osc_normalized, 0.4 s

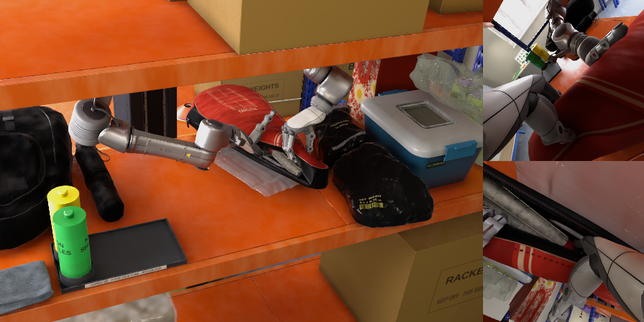R 602 -41 132, 19 94 30, 7 29 -96, 104, tips 8 -14 132, 24 111 130, 6 105 135, -12 105 127. L 734 -114 139, 15 -9 -98, 39 92 -3, 28, tips 12 -13 135, 25 -61 137, 7 -54 137, -12 -60 132. Base. Camera 1613 -1273 1064, -57 61 -55, 70 71 5

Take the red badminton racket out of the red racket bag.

[0.000, 0.000, 0.000, 0.000, 0.000, 0.000, -0.92, 0.000, 0.000, 0.000, 0.006, -0.060, 0.024, 0.000, 0.000, 0.000, -0.006, 0.027, 0.005, 0.000, 0.000, 0.000, 0.000, 0.000, 0.000, 0.77, 0.005, -0.028, -0.007, -0.003, 0.014, -0.005, -0.003, 0.006, -0.004, 0.000, 0.000, 0.000, 0.000, 0.000, 0.000]
